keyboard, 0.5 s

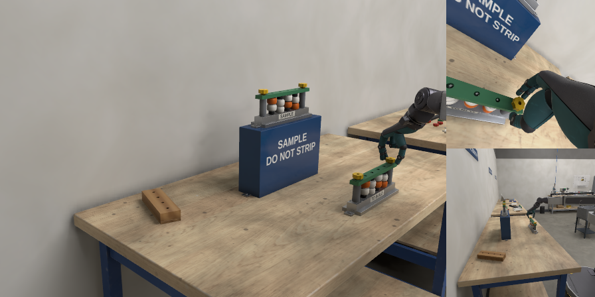R 541 408 1338, 1 100 -1, -46 1 89, 39, tips 15 21 122, 23 74 123, 7 74 123, -9 31 78, -18 32 70. Base. Camera 526, 0 27 96, 100 0 0

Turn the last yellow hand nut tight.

> d1 q53 x1 thumb 0 2 0 index 0 -1 0 middle 0 -1 0
